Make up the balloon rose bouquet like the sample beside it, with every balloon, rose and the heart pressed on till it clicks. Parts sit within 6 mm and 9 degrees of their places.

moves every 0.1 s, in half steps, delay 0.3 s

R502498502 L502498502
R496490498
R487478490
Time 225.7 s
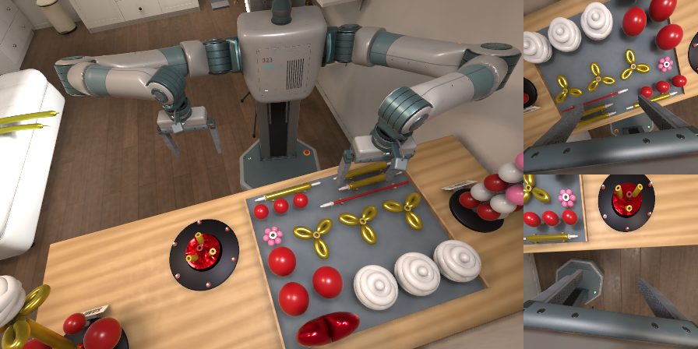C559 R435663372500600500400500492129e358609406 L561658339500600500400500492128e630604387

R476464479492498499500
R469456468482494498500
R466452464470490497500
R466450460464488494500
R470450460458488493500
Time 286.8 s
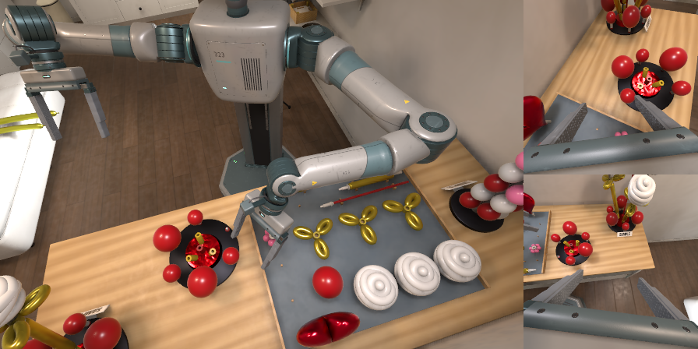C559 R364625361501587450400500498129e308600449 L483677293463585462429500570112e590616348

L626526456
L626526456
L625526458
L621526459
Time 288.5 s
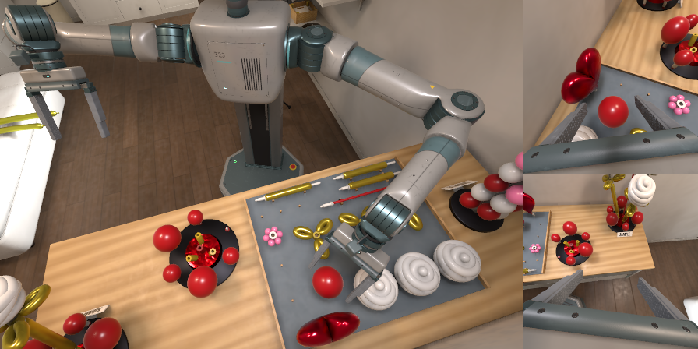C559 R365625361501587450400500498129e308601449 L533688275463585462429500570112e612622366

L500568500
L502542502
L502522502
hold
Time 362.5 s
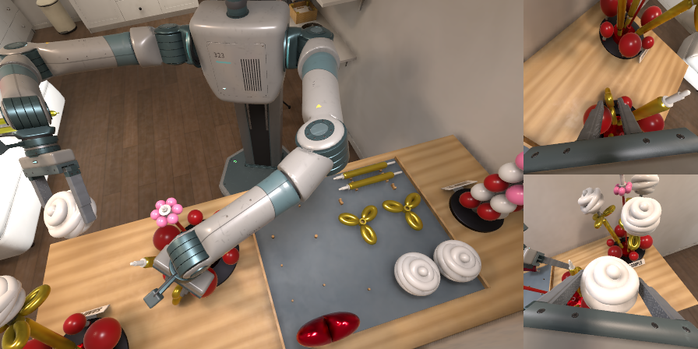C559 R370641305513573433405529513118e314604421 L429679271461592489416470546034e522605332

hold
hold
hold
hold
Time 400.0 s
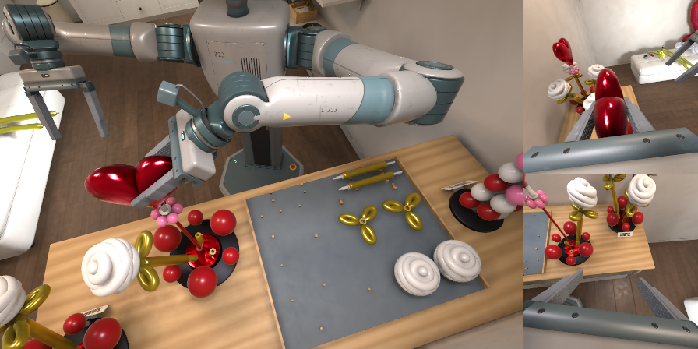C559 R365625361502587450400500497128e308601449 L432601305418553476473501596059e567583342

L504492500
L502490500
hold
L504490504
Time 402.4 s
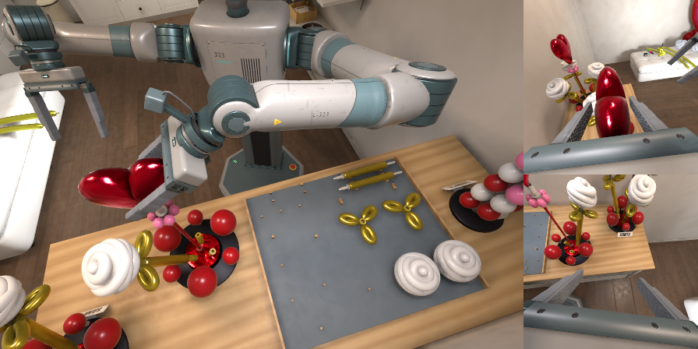C559 R364625360502587450400500497128e308601449 L429602303420556477473500596086e563582341

L566460517503498490500
L592450526506500481500
L611448533507500471500e540452537
L623458536510502465500e538448540
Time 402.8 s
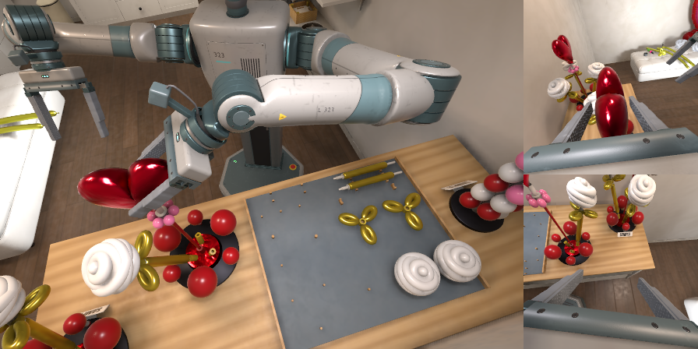C559 R364625360502587450400500497128e308601449 L432600304421556477472500596086e565582342

L629486533510500461500
L630516529513502459500
L618556521511500459500
L605588516510500461500e527508509
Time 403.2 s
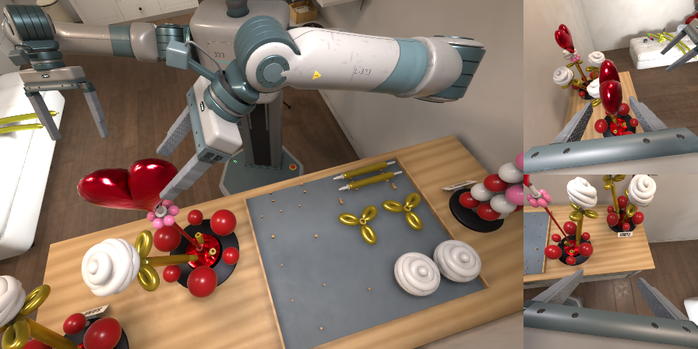C559 R364625361502587450400500497128e308601449 L453592310433571480472500596086e574573350

L587612512510500463500e522516502
L577620511510500465460e516522498
L571622510510500465460e509526493
L567624510510500467470e503528488
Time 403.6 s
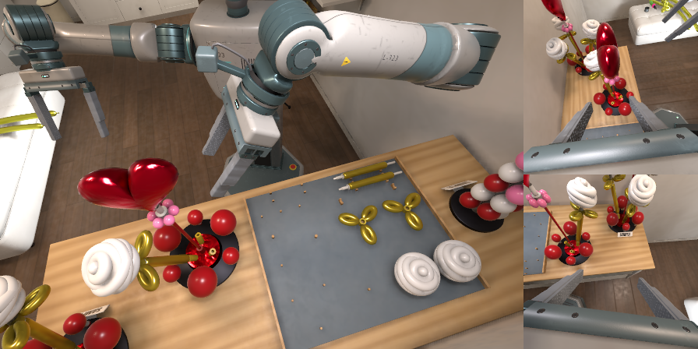C559 R364625360502587450400500497128e308601449 L470602312448584484472501596086e579572353

L563626509510500465500e498528486
L562626507510500467500e494528483
L559624509510500467500e488528481
L555618508510500469500e486530480
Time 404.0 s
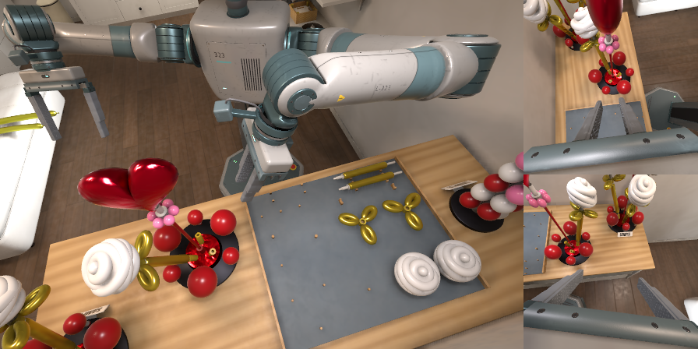C559 R364625360502587450400500497128e308601449 L482626314468594490473501596039e582577352

L547596509507500473500
L536572506504500480500
L522538504503500488500
hold
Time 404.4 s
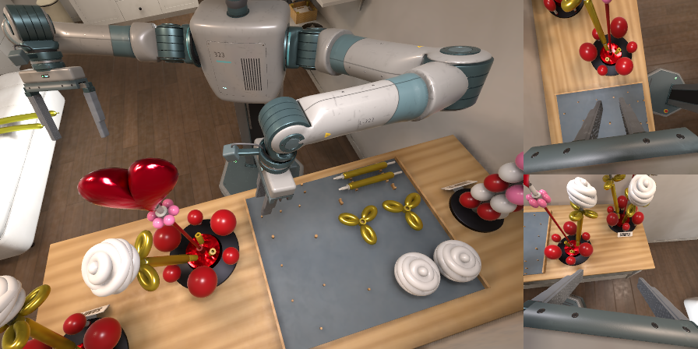C559 R364625360502587450400500497128e308601449 L491644315484599495473500596039e581581350

hold
L502500502
hold
hold
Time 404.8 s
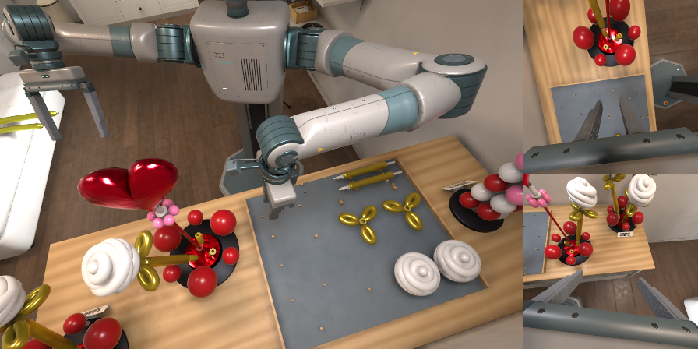C559 R364625360502587450400500497128e308601449 L494651315491600497473500596039e580584348

hold
B497502500
B489506500
B477513500
B464520501
B454527501
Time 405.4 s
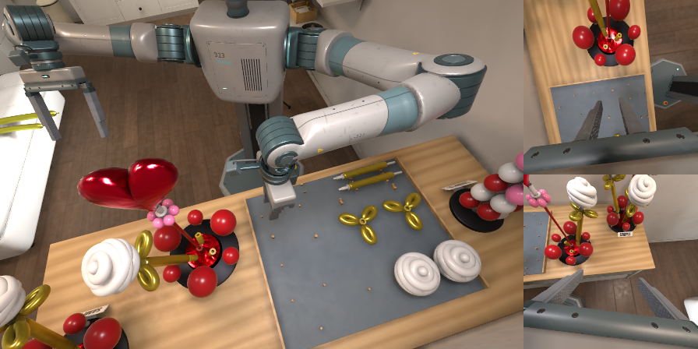C559 R365626361502587451400501497128e309601450 L495652316491600498473500596039e581584349

B447531501
B444533501
B444532501
B447530501
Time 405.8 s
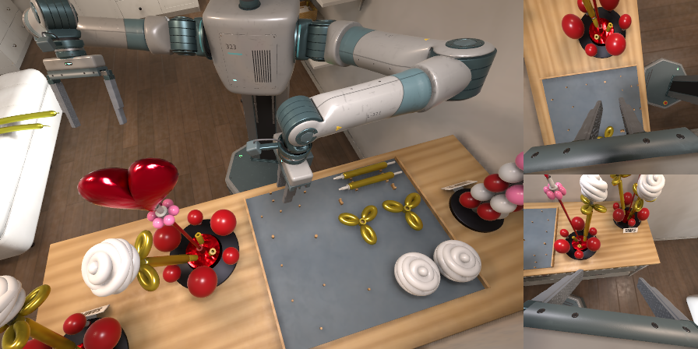C559 R378625378502587450400500497128e322601465 L508651333491600497473500596039e594584365

B453527501
B461523501
B472517500
B484509500
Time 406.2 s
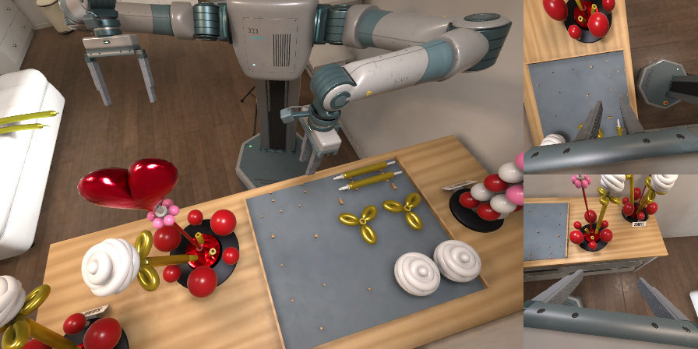C559 R393625395502587450400500497128e334601480 L523651350491600497472500596039e606584380

hold
hold
hold
hold
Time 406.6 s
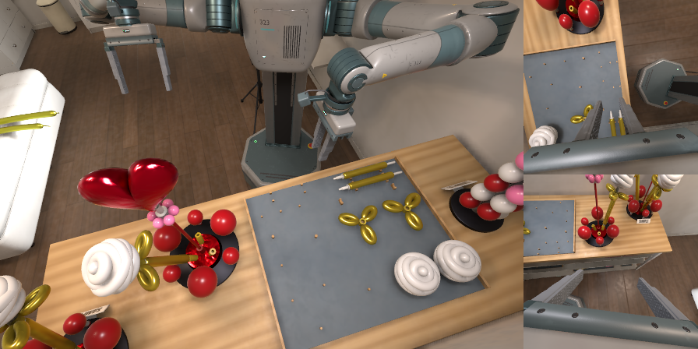C559 R401625404501587450400500497128e344601491 L531651360491600497472500596039e615584392

hold
hold
hold
hold
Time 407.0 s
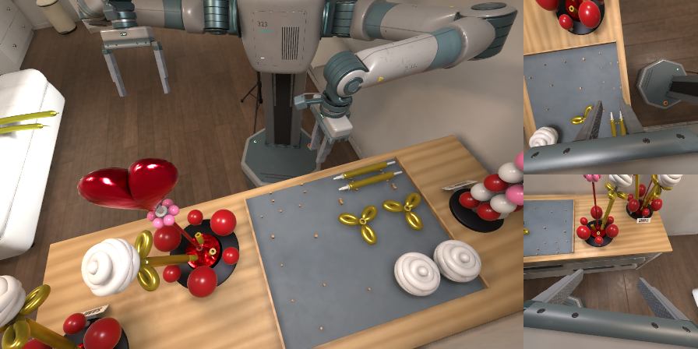C559 R400625403502587450400500497128e343601491 L530651359491600497472500596039e615584392

hold
hold
hold
L515508506
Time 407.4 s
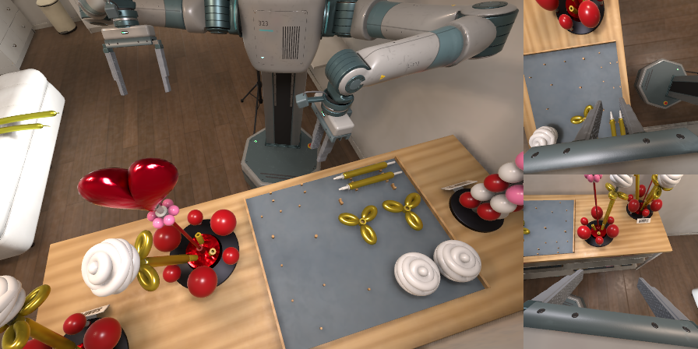C559 R400625403502587450400500497128e343601491 L530651359491600497472500596039e615584392

L531524508500500498500
L559548513503500490500
L581566517506500481500
L595580519510500469500
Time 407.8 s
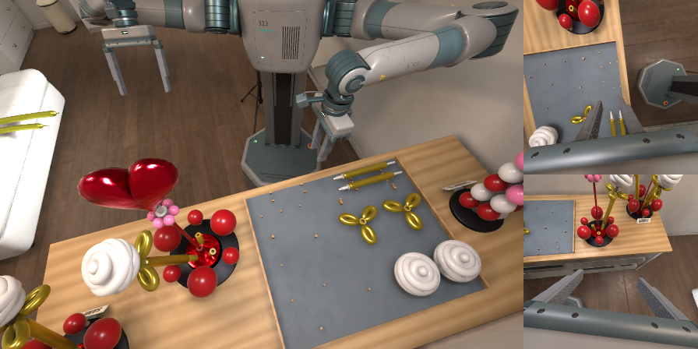C559 R400625403502587450400500497128e343601491 L531652359491600497472500596039e616584392

L600588521510500463500e503522494
L600590521511500459500e493522489
L602588523511500459500e489526487
L602588523511502459500e488530485
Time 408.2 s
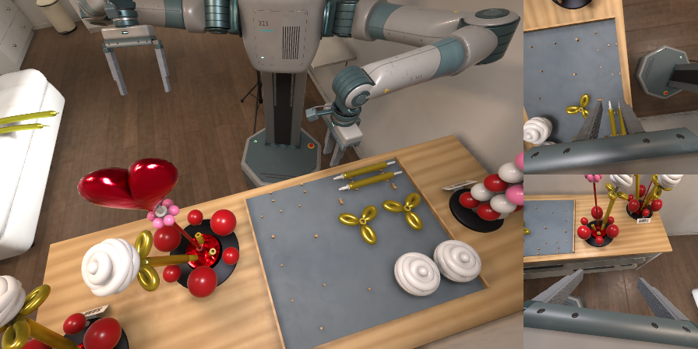C559 R400625403502587450400500497128e343601491 L546666362506600502472500596039e620590393

L602588521511502459500
L600588521511502459500
L600586521511500459500
L600584521511500459500
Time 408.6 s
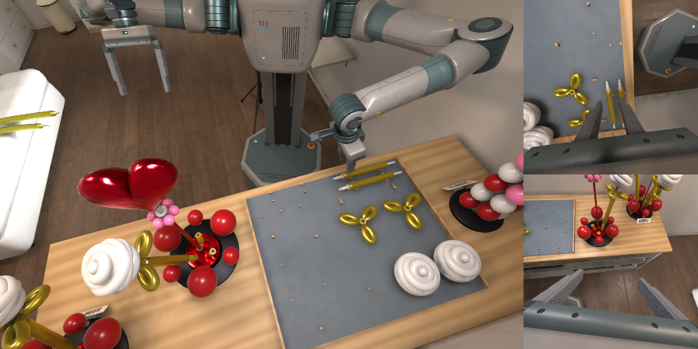C559 R400625403502587450400500497128e343601491 L560679365526596507473500596039e620593392

L600584521511500459500
L598582521510500461500e474552479
L592578520510500463500
L577564517508502469500
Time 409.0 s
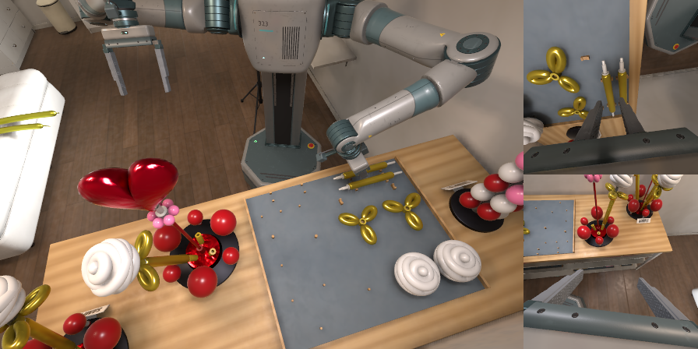C559 R400625403502587450400500497128e343601491 L579696369551585514473500596039e617602388

L557546514507502477500
L533526508504502486500
L516510504501500494500
hold
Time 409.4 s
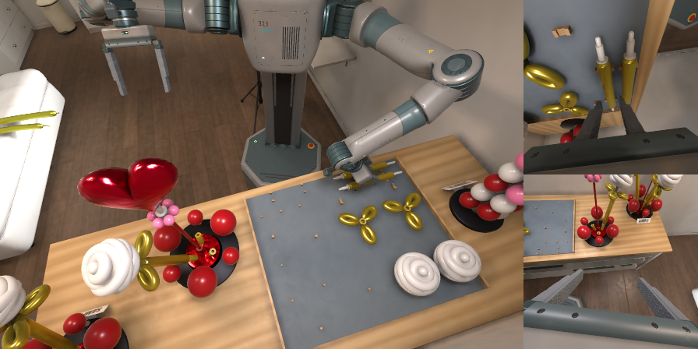C559 R400625403502587450400500497128e343601491 L593708372566572518473500596039e613610385

hold
hold
hold
hold
L500500502
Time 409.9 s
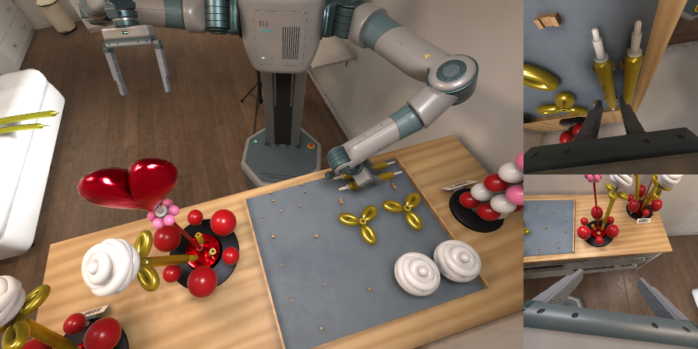C559 R400625403502587450400500497128e343601491 L595709372568570519473500596039e613612385

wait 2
L500514502
L500528502
L502540502
L502542502
L502532502
L500520500500500500500
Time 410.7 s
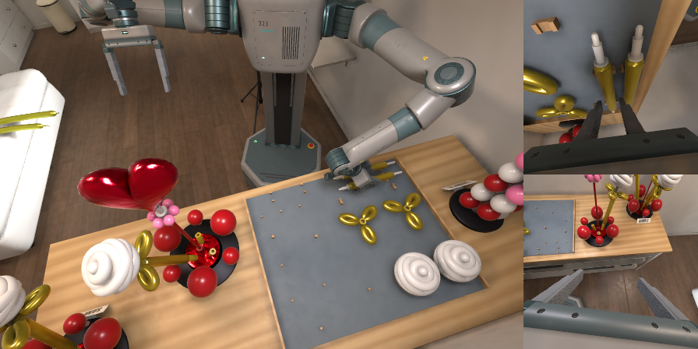C559 R400625403502587450400500497128e343601491 L595713372568570519473500596039e612614384

L500508500
hold
hold
L502498502500500500479
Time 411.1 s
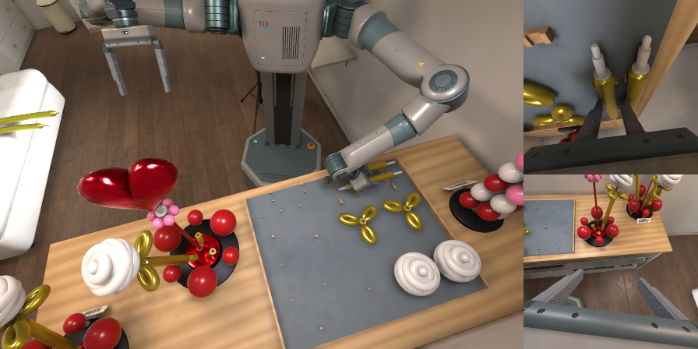C559 R400625403502587450400500497128e343601491 L595717372569570519473500596039e611617384

hold
hold
hold
L502496502
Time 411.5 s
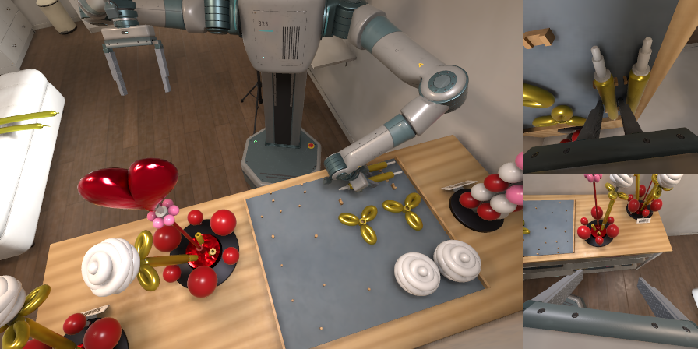C559 R400625403502587450400500497128e343601491 L595718372569570519473500596026e611617384

L502478502
L500456500498498502500e509466505
L491426495497496508500e517446510
L477408489492494517500
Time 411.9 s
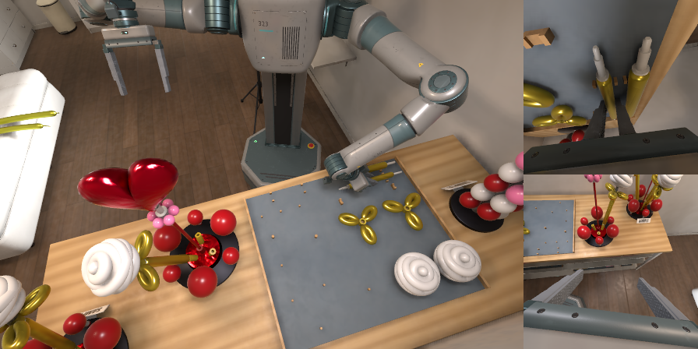C559 R400625403502587450400500497128e343601491 L595717372569570519473500596021e611617384

L448410476489490527500
L422426463486486535500
L397442448485484541500
L384452439483484542500e488474499
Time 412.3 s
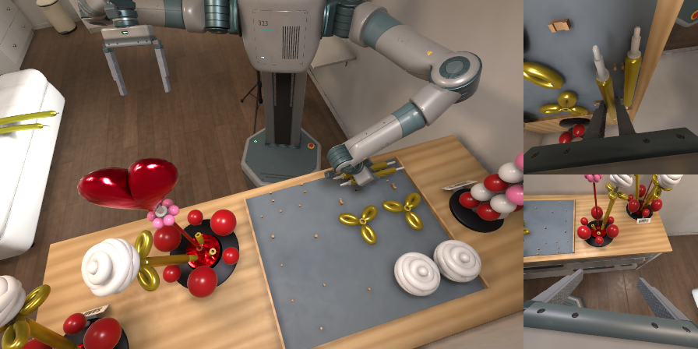C559 R400625403502587450400500497128e343601491 L591704370562576518470501596020e616607387

L376460436483484542500e481480494
L373464433481484542500e471486489
L371466433483484542500
L371466431481486542500
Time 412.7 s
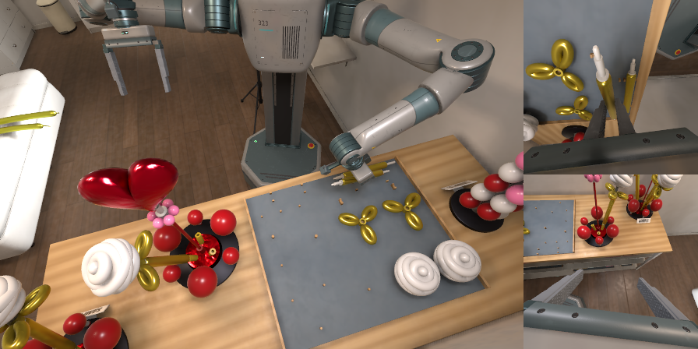C559 R400625403502587450400500497128e343601491 L575696362544589516462502593020e616603387

L371466431483486542500
L371468431481486540500e466506484
L371466431483484540500e464508484
L371466429481484542500e464508484
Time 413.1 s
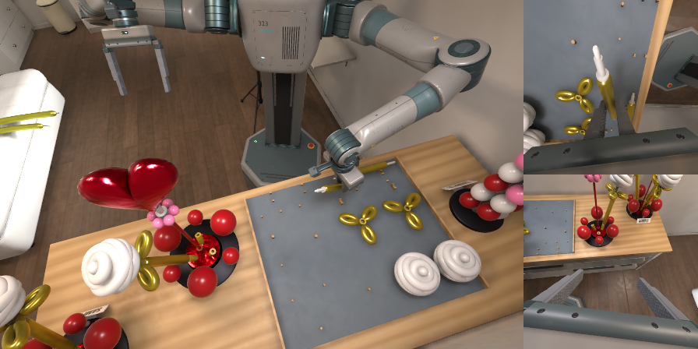C559 R400625403502587450400500497128e343601491 L550689349517598508453501588020e610601385

L371464429481484542500e462512484
L371464429481484542500e462518484
L371462429481484542500e460520483
L371462429481486542500e458524483
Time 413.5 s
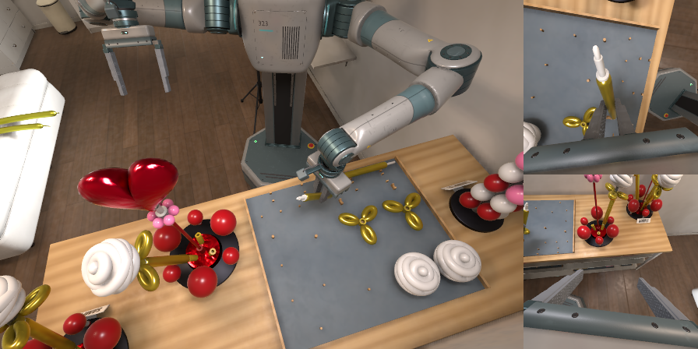C559 R400625403502587450400500497128e343601491 L528683336493600499445497584020e604602382

L371460429481486542500e454526483
L373462429481486542500e453526485
L373460427481484542500e447526484
L373460427481484542500
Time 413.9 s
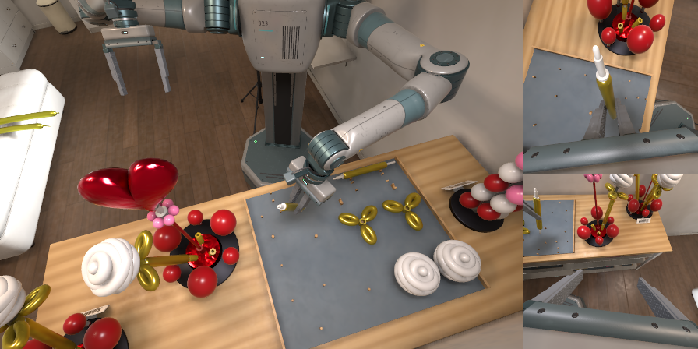C559 R400625403502587450400500497128e343601491 L506677324471595488439491579020e597605379

L373462429481484542500
L375464432481484544500
L379474434481484544500e441546489
L384484439481484544500e437550489
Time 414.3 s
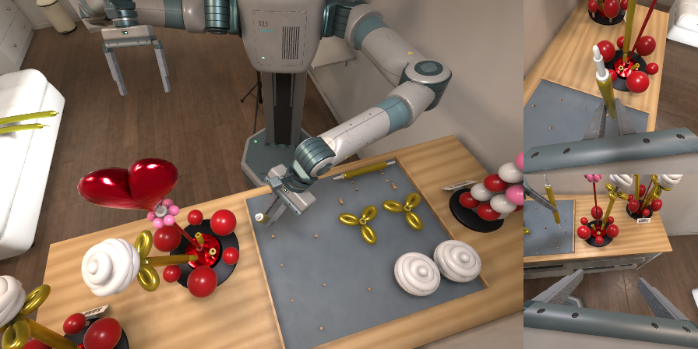C559 R400625403502587450400500497128e343601491 L487671313453585477436485575020e590608377

L393504450481484542500
L408524462481484540500
L434542481487488531500
L458550495
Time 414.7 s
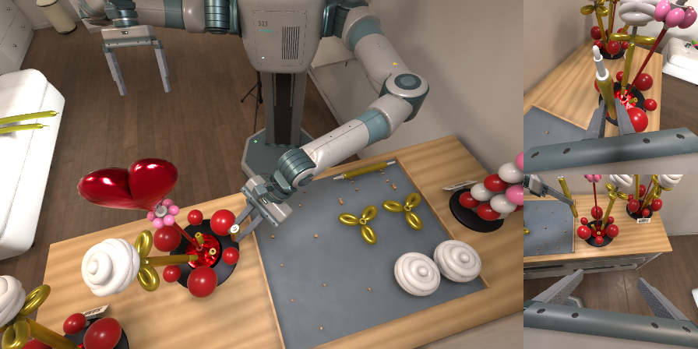C559 R400625403502587450400500497128e343601491 L466667302437568464434476571020e580614375

L481538504
hold
hold
L502500504498500500500
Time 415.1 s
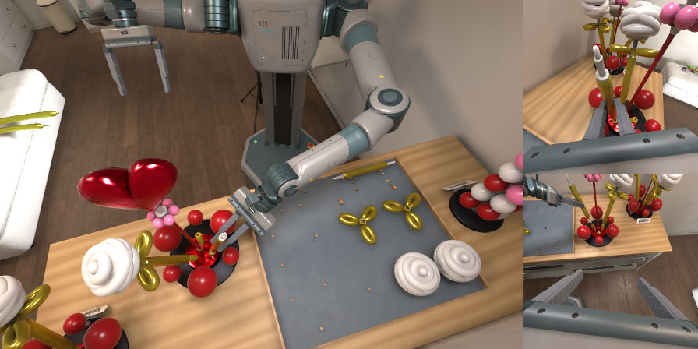C559 R400625403502587450400500497128e343601491 L455673298429555456434470569020e574624375

hold
hold
L504498502
hold
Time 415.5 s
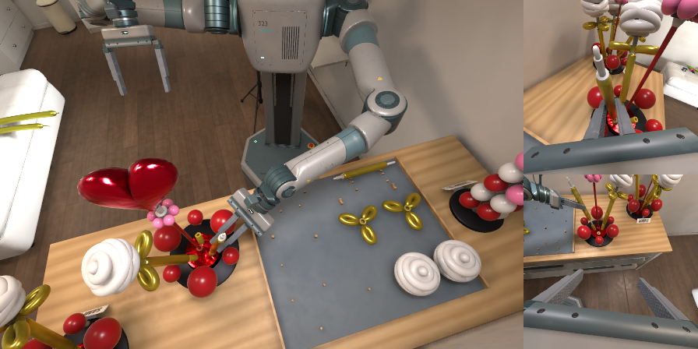C559 R400625403502587450400500497128e343601491 L454675298429554455434470569020e573626375

hold
L504496502
L506496503
hold
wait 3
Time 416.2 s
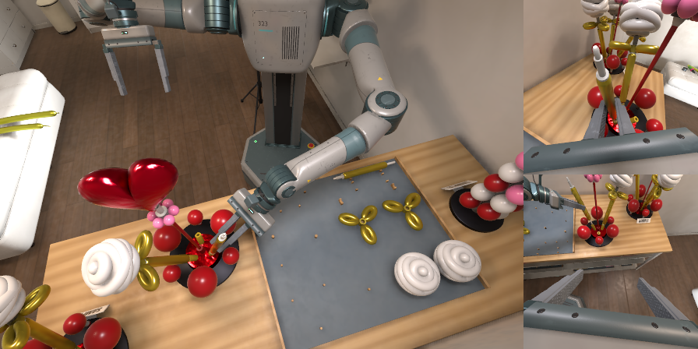C559 R400625403502587450400500497128e343601491 L454675298429554455434471569020e573626375

L501496506
L499498508
L499500508
L499504506
L497508506
L498512504
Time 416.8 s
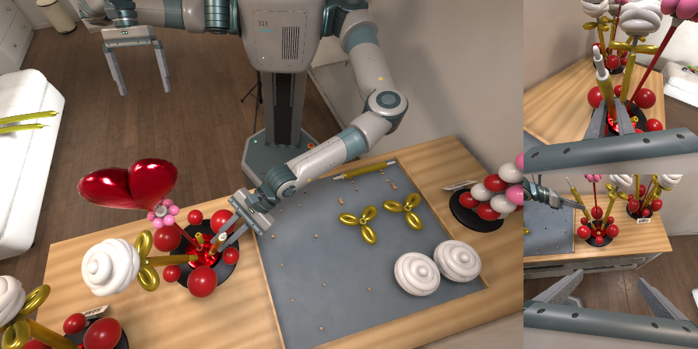C559 R400625403502587450400500497128e343601491 L454675298429554455434471569020e573626375

L495516506
L498516504
L498512504
hold
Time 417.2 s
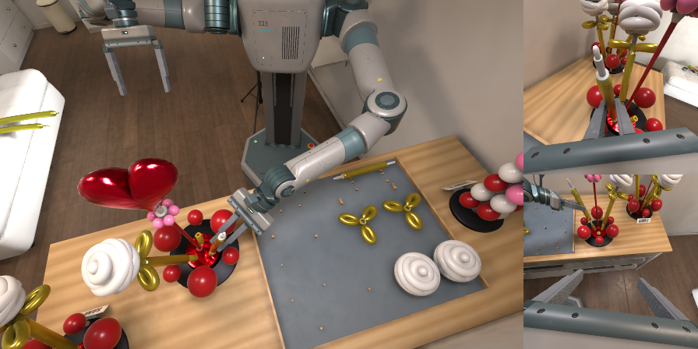C559 R400625403502587450400500497128e343601491 L453677299429555455434471569020e572628375

hold
hold
hold
hold
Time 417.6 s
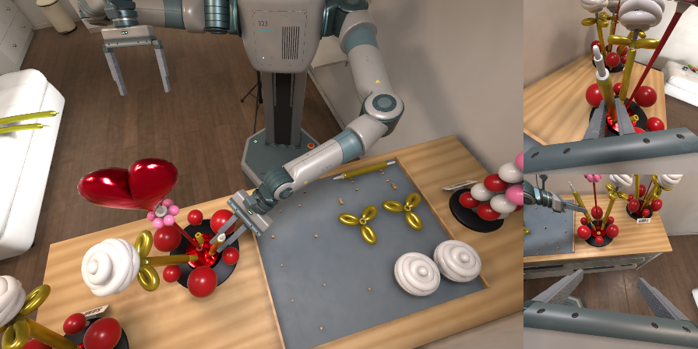C559 R400625403502587450400500497128e343601491 L453679299429554455434471569020e572629375

hold
L500496504
Le492494499
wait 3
L498512504
L493524505
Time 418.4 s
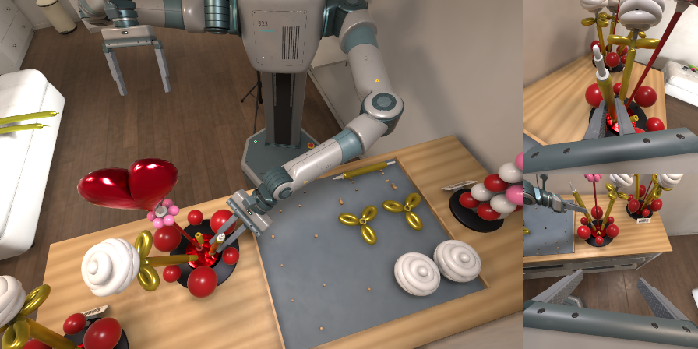C559 R400625403502587450400500497128e343601491 L453679299429555455434471569020e571628375

L491532507
L491524505
L496512504
L500506504500500500519
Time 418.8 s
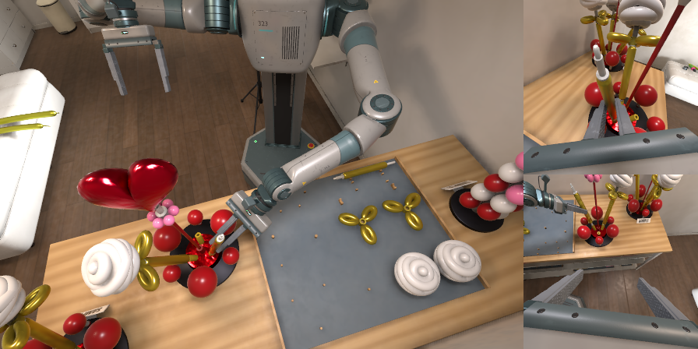C559 R400625403502587450400500497128e343601491 L452682299429555455434471569020e571629375

hold
hold
hold
L506496505
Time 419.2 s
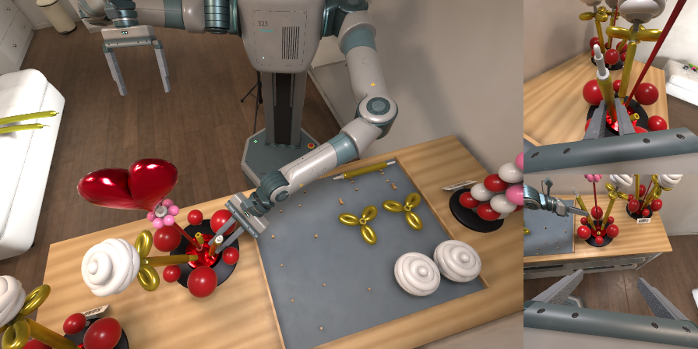C559 R400625403502587450400500497128e343601491 L450684300429555455434471569035e569631375

L517486512
L534476522500500500527
L567468534503500494500
L596472545505502489500e590458504
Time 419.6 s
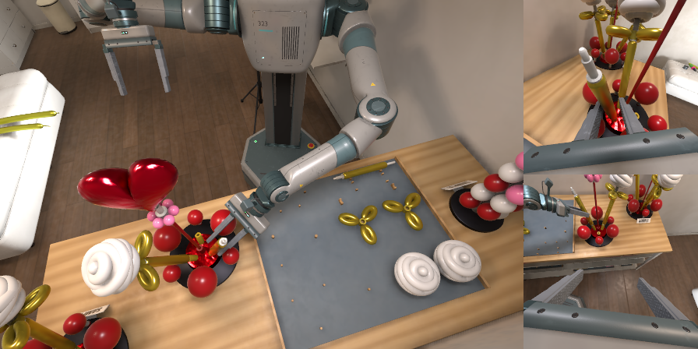C559 R400625403502587450400500497128e343601491 L451684300429555455434471569039e570631375

L619484548506502485500e604454510
L629504549506502483500
L634520545508502481500
L636528541508504479500
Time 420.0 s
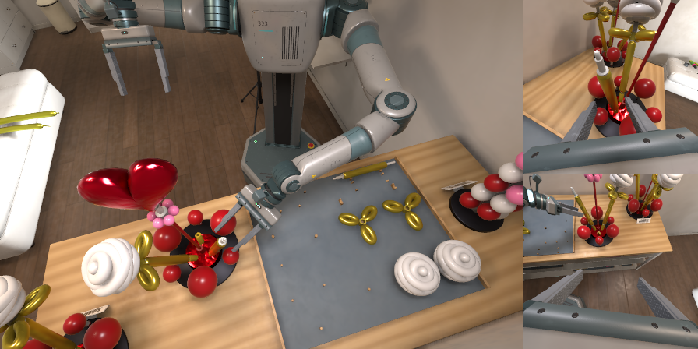C559 R400625403502587450400500497128e343601491 L462680305431558456433472568066e580628376

Re500500496 L636532539508504479500e592478526
L637536537508504479500e587480530
L637536537508502481500e587482534
L637538535508502481500e583486535
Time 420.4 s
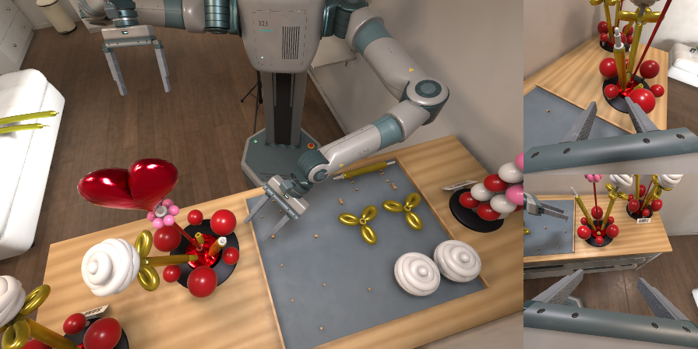C559 R400625403502587450400500497128e343601491 L487684313439568460430478568066e602621380

L635536535506502481500
L635538535508502481500
L635536535506502481500
L637536535508502481500
